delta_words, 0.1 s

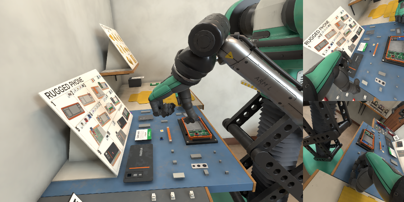R 178 345 845, 16 99 0, 0 0 -100, 0, tips 18 35 106, 19 55 108, 6 43 73, -10 40 65, -21 40 59. L 46 182 376, 11 99 11, 75 -1 -66, 36, tips 15 -12 112, 15 -82 113, 6 -44 74, -10 -40 66, -22 -39 59. Base. Camera 349, -3 32 95, 100 8 0

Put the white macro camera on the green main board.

R up 3t500503498i500497499m500500498r500500497l500500498 L right 0t500500500m500500500r500500500l500500500 B500500500
